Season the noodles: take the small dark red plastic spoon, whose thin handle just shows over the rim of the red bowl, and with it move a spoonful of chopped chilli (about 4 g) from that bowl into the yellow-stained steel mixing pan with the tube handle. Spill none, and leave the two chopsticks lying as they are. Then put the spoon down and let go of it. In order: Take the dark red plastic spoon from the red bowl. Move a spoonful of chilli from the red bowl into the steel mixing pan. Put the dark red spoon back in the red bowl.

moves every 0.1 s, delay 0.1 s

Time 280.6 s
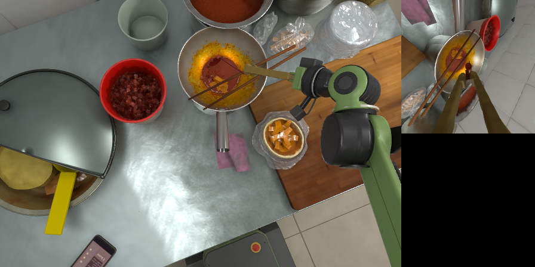C582 R532700317437567539425435491008e569593162

R501499499494506504500
R501499499485515509500
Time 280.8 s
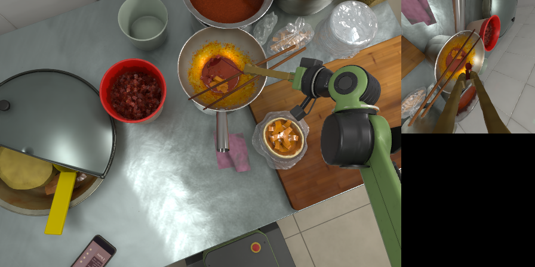C582 R532700317437567539425434492008e570593162

R501498499477524513500
R500498499472529516500
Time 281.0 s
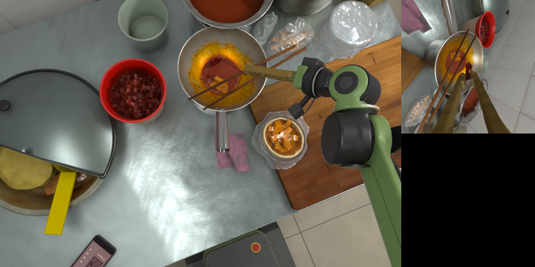C582 R532700317437567538431429511008e570593162

R500498499470532518500
R501499499469533518500
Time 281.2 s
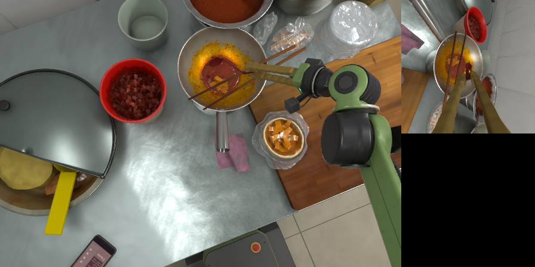C582 R532700317437567538446426540008e570593162

R501499499469532518500
R500499499471530517500
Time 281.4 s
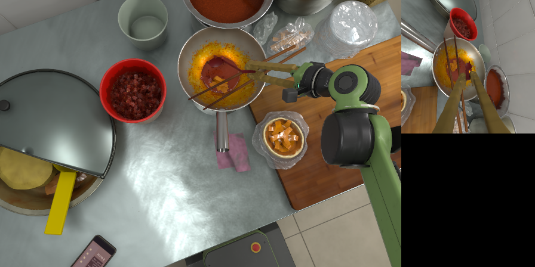C582 R532700317437567538469433567008e570593162

R500498499475526515500
R498492497484517509500
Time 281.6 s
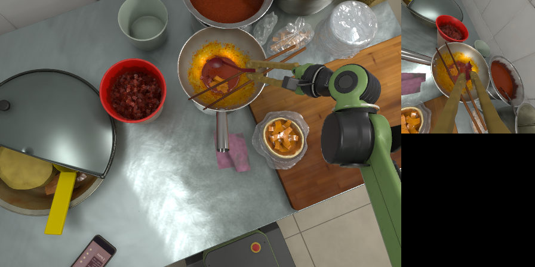C582 R532700317437567538492445583008e570593163

R494485496492509505500
R486474494494507504500
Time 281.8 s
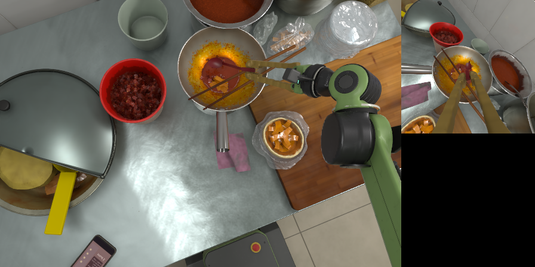C582 R531698316437567538504454589008e569593162

R478468491492508506500
R468473486490510507500
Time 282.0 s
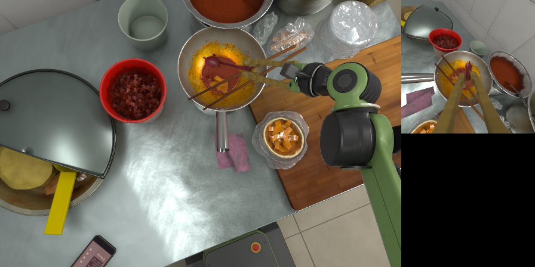C582 R528693315437567538510458590008e569592159

R460484484490511508500
R453494482489512508500
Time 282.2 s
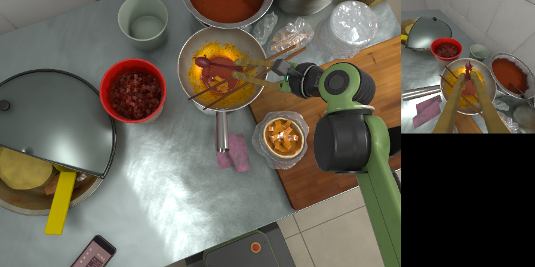C582 R520688312436567538519466592008e567590154

R449501481489512508500
R447504480489512509500
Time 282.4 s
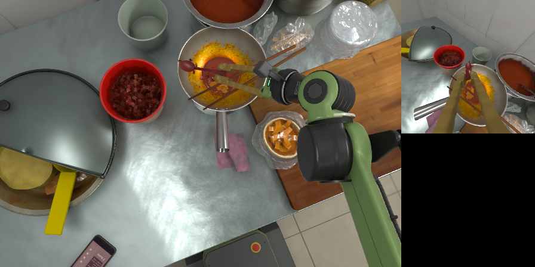C582 R510687309436566539529475592008e565589151

R448504480489511509500
R450506480489511508500
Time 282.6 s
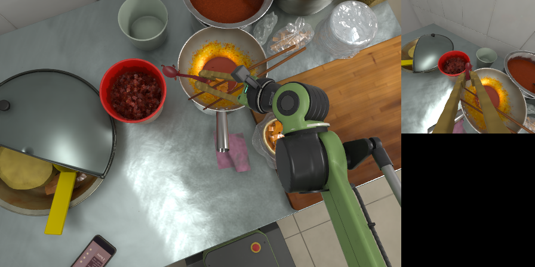C582 R498689305435565539539484591008e562588149

R454510482490510507500
R466522486494507506500
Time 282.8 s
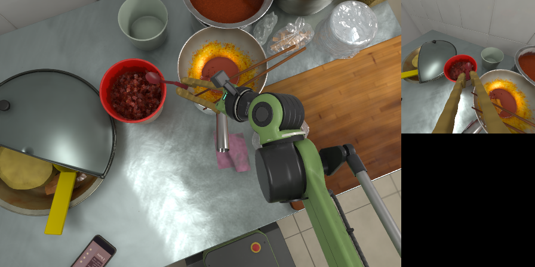C582 R488690301435565539547493588008e560588148

R478534490497503505500
R487542493499501504500
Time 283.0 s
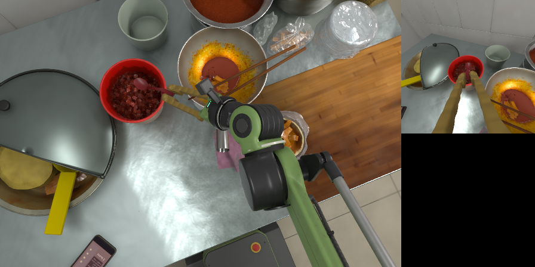C582 R481696299434563540551498586008e558588148

R492545494500500503500
R495543495
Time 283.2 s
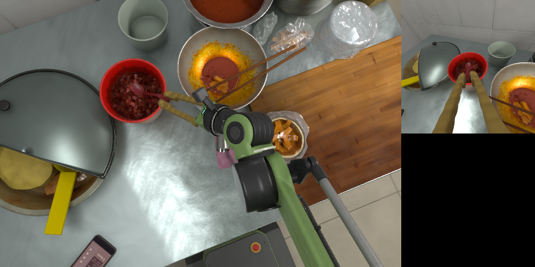C582 R478706298432561541551500586008e556590153

R497536497500500501500
R498527498500500500500
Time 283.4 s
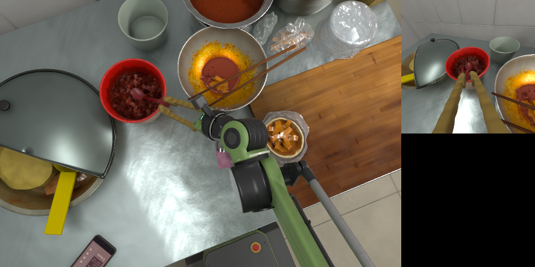C582 R477715297431560541551500586008e555592159

R500520499
R501513499
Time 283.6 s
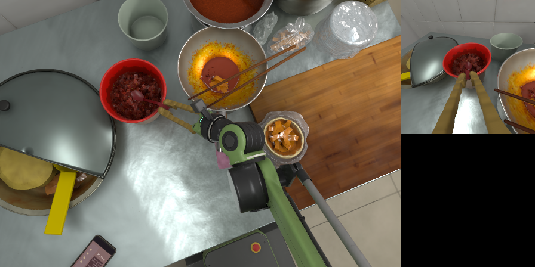C582 R477720297431560541552500586008e553594163

R501507499
hold
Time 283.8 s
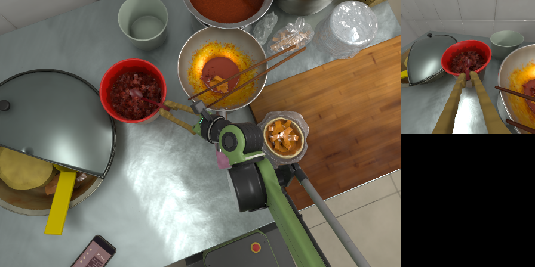C582 R477723297431560541551500586008e553595165

hold
hold
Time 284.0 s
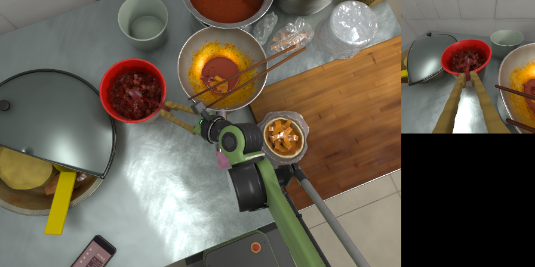C582 R477723297431560541551500586008e552595166

hold
hold
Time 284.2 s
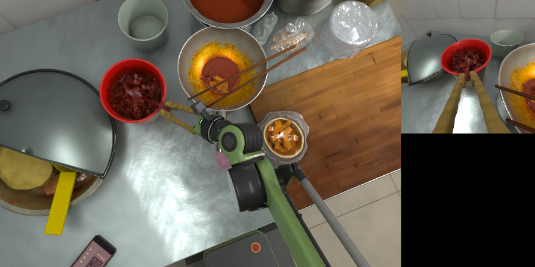C582 R477723297431560541551500586008e552595166

R499499500
hold
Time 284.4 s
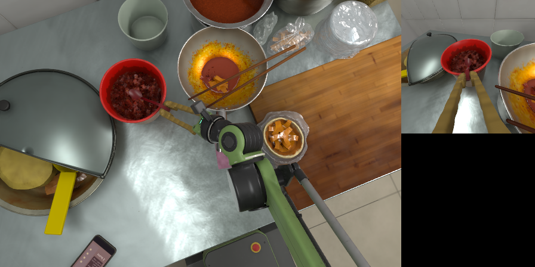C582 R477723297431560541551500586008e552595166

hold
hold
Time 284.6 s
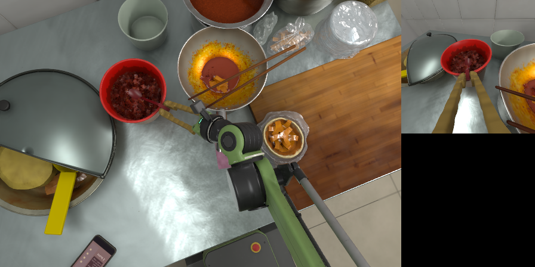C582 R477723297431560541551500586008e552596166

hold
hold
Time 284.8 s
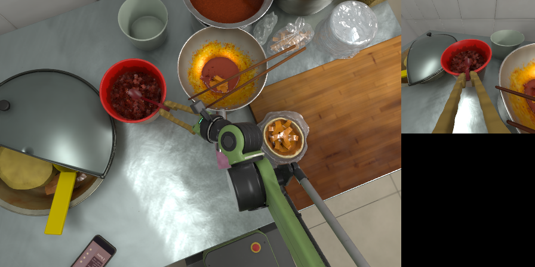C582 R477723297431560541551500586008e552596166

R501499499500500500521
hold
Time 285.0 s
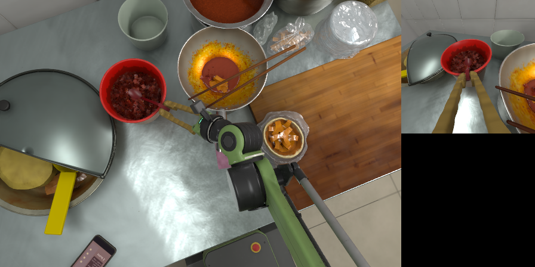C582 R477723297431560541551500586008e552596166

hold
hold
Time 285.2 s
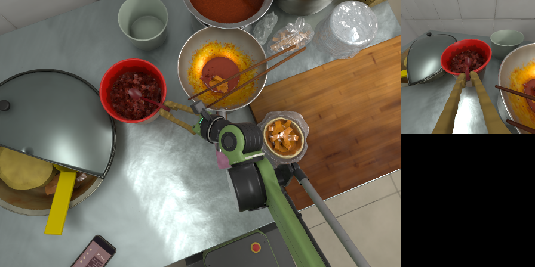C582 R477723297431560541551500586011e552596166

hold
hold
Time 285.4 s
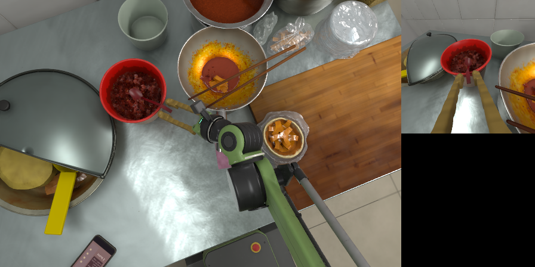C582 R477723297431560541551500586027e552596166

hold
R503496497
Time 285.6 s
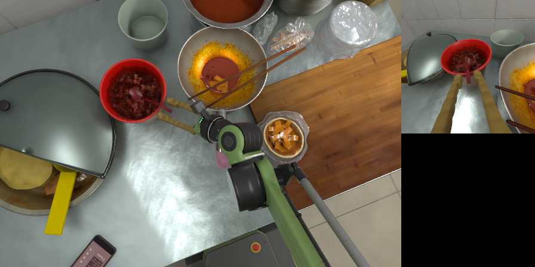C582 R477723297431560541551500586029e552596166

R508492495
R515483491
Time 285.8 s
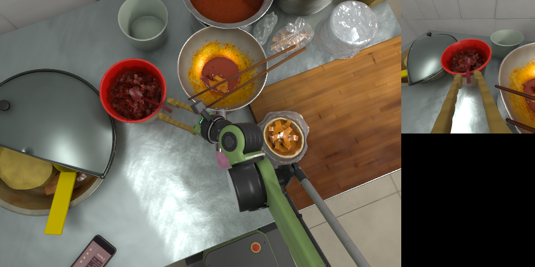C582 R478723296431560541551500586029e553595166

R521473487
R525464484
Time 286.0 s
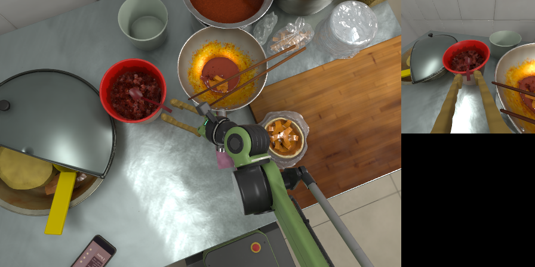C582 R481719295431560541551501586029e554594162

R525459484
R520464488
